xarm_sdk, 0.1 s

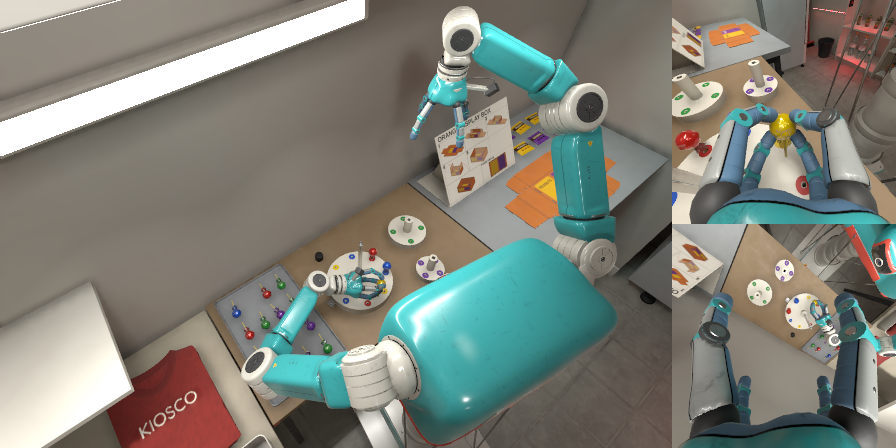R 402 -116 617, 0 0 -100, 0 100 0, 126, tips 0 -73 123, 72 0 123, 0 72 123, -72 0 123. L 333 54 115, -25 -91 -34, -80 0 60, 24, tips 0 17 122, 19 0 123, 0 -20 123, -19 0 123. Base. Camera -134 410 1163, 56 -26 -79, -45 -89 -3
right.set_servo_cartesian([402.3, -115.7, 617.4, 180.0, -0.2, -180.0])
right.set_gripper_position(850)
right.move_thumb(0.0, -72.6, 123.2)
right.move_index(72.4, 0.0, 123.3)
right.move_middle(0.0, 72.4, 123.3)
right.move_ring(-72.4, 0.0, 123.3)
left.set_servo_cartesian([333.4, 53.6, 115.4, 119.6, -46.6, -38.0])
left.set_gripper_position(162)
left.move_thumb(0.0, 17.0, 122.4)
left.move_index(18.6, 0.0, 122.7)
left.move_middle(0.0, -20.4, 122.7)
left.move_ring(-18.7, 0.0, 122.8)
base.move(0.0, 0.0, 0.0)

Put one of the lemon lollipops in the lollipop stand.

right.set_servo_cartesian([402.1, -115.5, 617.5, 180.0, -0.2, -180.0])
left.set_servo_cartesian([339.0, 36.5, 110.5, 110.3, -45.4, -26.6])
left.set_gripper_position(63)
left.move_thumb(0.0, 5.7, 116.5)
left.move_index(-0.7, 0.0, 112.9)
left.move_middle(0.0, -1.2, 113.3)
left.move_ring(0.6, 0.0, 113.1)
base.move(0.1, 0.0, 0.0)
